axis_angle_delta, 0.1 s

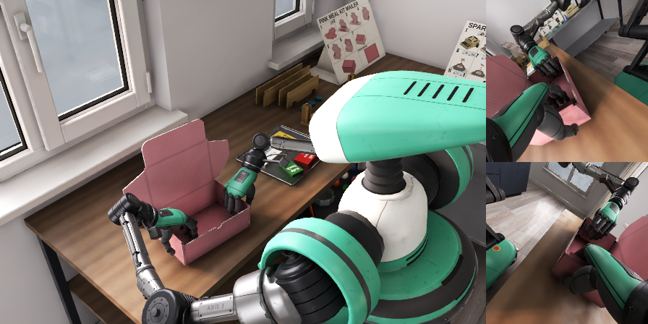R 489 -110 27, -13 13 -98, 3 99 13, 3, tips 15 38 123, 21 57 125, 3 56 123, -13 54 120, -27 56 109. L 525 101 49, -10 -9 -99, 15 98 -11, 53, tips 15 -16 124, 21 -82 125, 4 -86 125, -13 -80 122, -28 -77 109. Base. Camera -190 661 998, 53 -60 -60, -75 -66 -1

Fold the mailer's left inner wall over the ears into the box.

right position: 0.0 0.1 -0.1; rotation: 0.92 0.40 0.00 0.1; gripper: 0.0; thumb: -0.1 2.6 -1.2; index: -0.1 -1.3 -0.5; middle: 0.0 -0.5 -0.2; ring: 0.1 -0.5 -0.2; little: 0.0 0.0 0.0
left position: -0.1 0.3 -0.7; rotation: 0.75 0.66 0.00 2.0; gripper: 4.8; thumb: 0.0 -0.6 0.0; index: 0.0 0.1 0.0; middle: 0.0 0.0 0.0; ring: 0.0 0.0 0.0; little: 0.0 0.4 0.0
base: 0.0 0.0 0.0
